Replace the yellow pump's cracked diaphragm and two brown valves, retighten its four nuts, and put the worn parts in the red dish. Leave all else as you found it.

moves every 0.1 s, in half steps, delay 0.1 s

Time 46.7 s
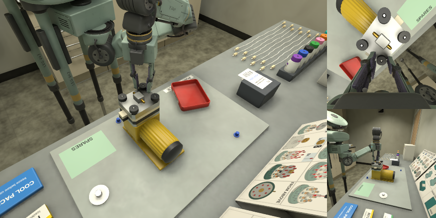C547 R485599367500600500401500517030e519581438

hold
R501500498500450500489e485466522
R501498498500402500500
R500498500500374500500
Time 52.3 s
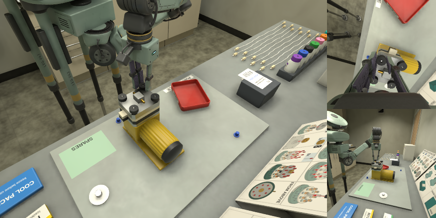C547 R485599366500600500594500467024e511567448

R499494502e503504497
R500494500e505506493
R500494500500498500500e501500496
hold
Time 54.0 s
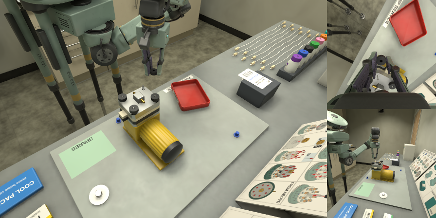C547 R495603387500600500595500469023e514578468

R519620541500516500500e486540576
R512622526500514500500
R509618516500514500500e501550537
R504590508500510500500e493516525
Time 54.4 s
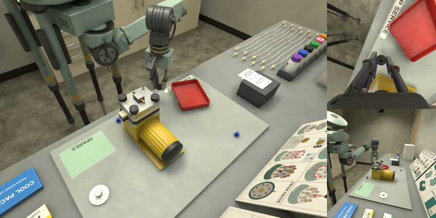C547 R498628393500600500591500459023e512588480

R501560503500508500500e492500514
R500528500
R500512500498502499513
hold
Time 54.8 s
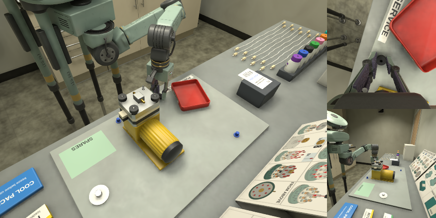C547 R498636394500600500590500456025e511588482

hold
hold
hold
hold
R500472500
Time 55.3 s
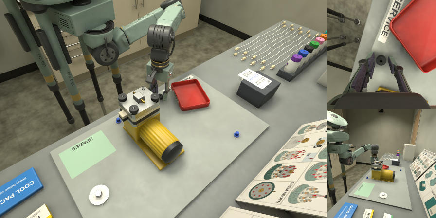C547 R498636394500600500590500456036e511588482

R499440497500502500504
R498408493500508500500
R494394487502512501500
R491382478502512501500
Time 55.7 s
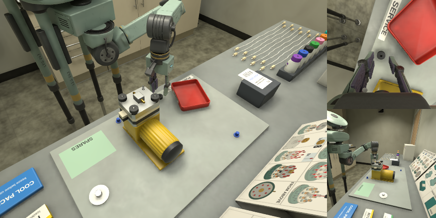C547 R498623393500600499588499453040e510581479

R487388465500512500500
R483394449500512500500
R476406433500514500500
R472424417502512501500
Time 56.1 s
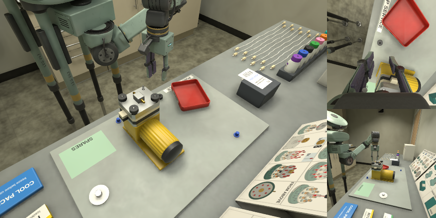C547 R495600385500600500584500446040e510570466

R466440404500512500500e501460385
R463460394500512500500e507480374
R461478387500514500500e500486374
R462494385500512500500e497500373
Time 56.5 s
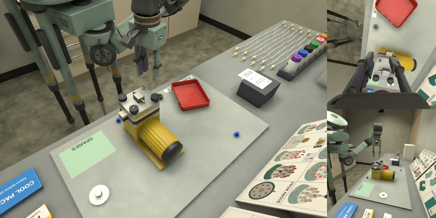C547 R488589365500600501579501438040e510563442

R461504389498512499500e495514376
R469516411498510499500e497518405
R479524437498508499500
R490520469
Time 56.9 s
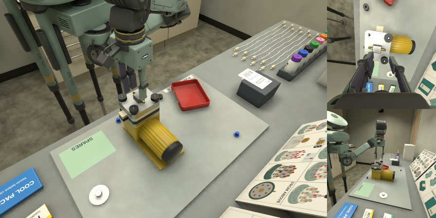C547 R481590345500600501574501432040e509566422

R497512490
hold
hold
hold
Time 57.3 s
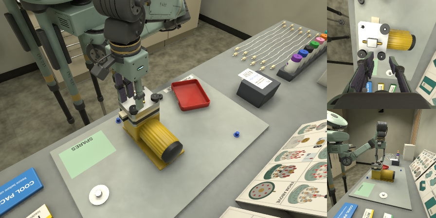C547 R480592343500600500573500431040e509566421

R501518498
R501532498
R503538499
R500528500500500500476
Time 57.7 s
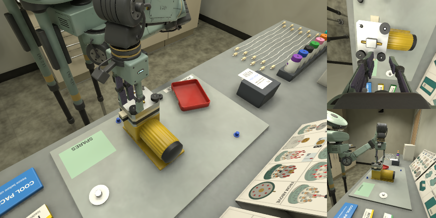C547 R481597342500600500573500431040e510568421

R500518500
hold
hold
R500500500
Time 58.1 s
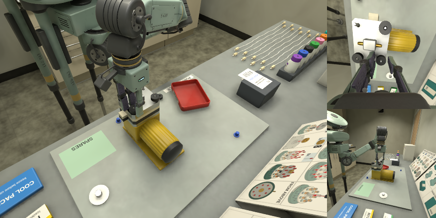C547 R481600342500600500573500431025e511569422

hold
hold
R500500500500450500500
R500500500500400500490e492484510
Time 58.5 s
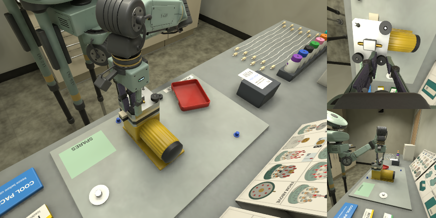C547 R480600343500600500574500433023e510568422

R500500500501376498500e499500502
R500500500501376498500e504510495
R500500500501374498500e499498502
R500500500499374497500e499496504
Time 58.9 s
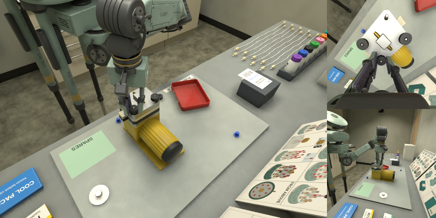C547 R480600343500600500599500513023e510568423

R500500500501372498500e500500500
R500500500501372498500e497498501
R500500500501370498500e497494503
R500500500501372498500e500500500
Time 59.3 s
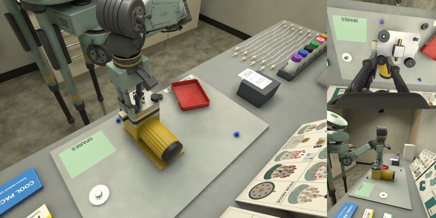C547 R480600343500600500553500585023e510568423

R500500500501372498500e500498500
R500500500501372498500e495492502
R500500500501372498500e495492502
R500500500500390500510e495490502
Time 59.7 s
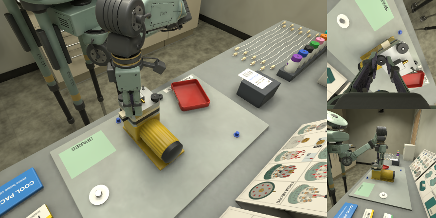C547 R480600343500600500467500594023e510567423

R500500500500470500507
R502500501500564500500
R500500500500616500500e521552467
R501500498500628500500
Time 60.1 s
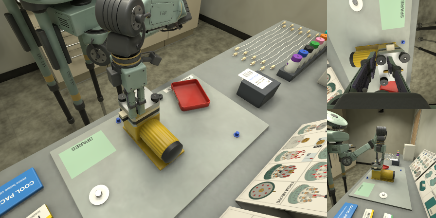C547 R480600343500600500465500594030e512572421

R501500498501626498500e510532478
R500500500501626498500e504510491
R500500500500628500500e501502498
R500502500502628501500e500500500
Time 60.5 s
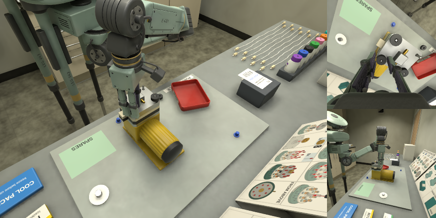C547 R480600343500600500550500587030e514576418

R502502501500628500500e501502498
R500500500500626500500e500500500
R500498500500630500500e501502498
R501500498500630500500e500502496
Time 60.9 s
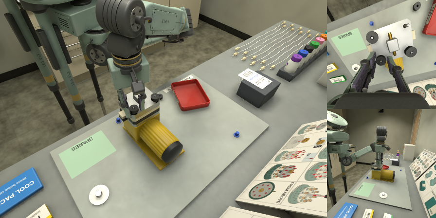C547 R481600343500600500599500516030e514576418

R499500497500628500500e498498499
R500500500500610500488e497494503
R500498500500528500500
R500500500500436500500e486460525
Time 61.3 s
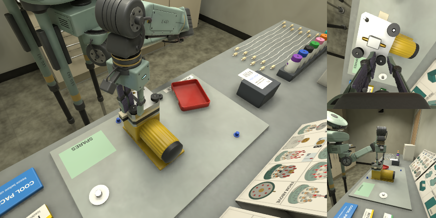C547 R481600343500600500580500440027e513575418

R500500500500384500500
R503500499500370500500e484458526
R502500501500370500500e495486509
R502500501501372498492e499496504
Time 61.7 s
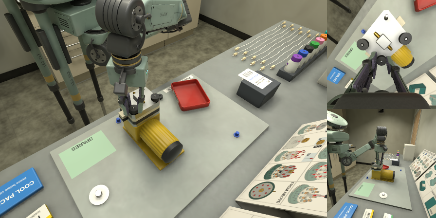C547 R480600343500600500599500512023e510568423

R502500501501370498500e500502500
R502500501501374498500e501502498
R502500501501372498500e497498501
R502500501501374498500e497496501
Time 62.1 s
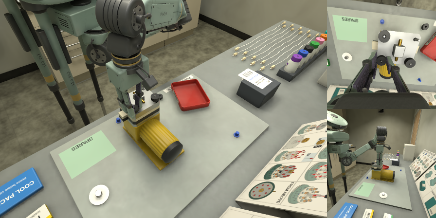C547 R480600343500600500553500585023e510568423

R502500501501370498500e500500500
R502500501501374498500e495490502
R500500500501374498500e495492502
R500500500501390498510
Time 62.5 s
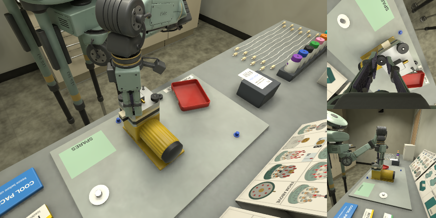C547 R480600343500600499467500594023e510567423

R502500501500470500506e501504496
R501500503500564500500
R500502500502614501500
R500502500503628499500e522554465
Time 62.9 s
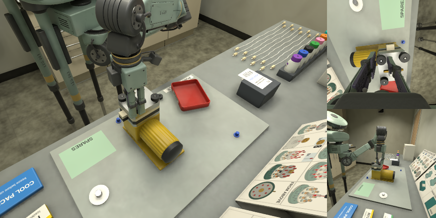C547 R480600343500600499464500593029e512571421

R500500500501626498500e514540473
R500500500500628500500e508522486
R502500501500628500500e501502498
R500500500500628500500e499494504
